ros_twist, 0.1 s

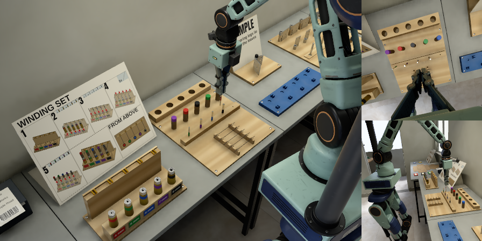R 501 -19 180, 1 0 -100, 18 -98 1, 3. Base. Camera -303 677 1049, 60 -39 -70, -54 -84 1

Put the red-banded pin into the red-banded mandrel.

twist: {linear: {x: -0.077, y: 0.211, z: 0.020}, angular: {x: 0.00, y: 0.00, z: 0.00}}
gripper: {position: 0.000}
cmd_vel: {linear: {x: 0.000, y: 0.000}, angular: {z: 0.00}}
